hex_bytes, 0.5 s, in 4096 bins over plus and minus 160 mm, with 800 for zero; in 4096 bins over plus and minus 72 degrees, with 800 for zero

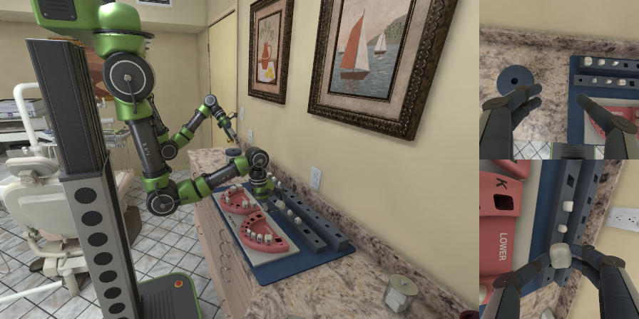R 163 502 772, 61 73 31, 52 -66 55, 24, tips 0 -19 144, 12 22 146, -12 22 146. L -22 367 1223, 46 87 19, 36 1 -93, 52, tips 0 35 145, 12 -34 147, -12 -34 147. Base. Camera 634, 0 37 93, 100 -1 0

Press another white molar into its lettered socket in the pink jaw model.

62B5E76FE96597443FED280080080080080080080080080080280480180080080095D800800800800800800800800800800800800
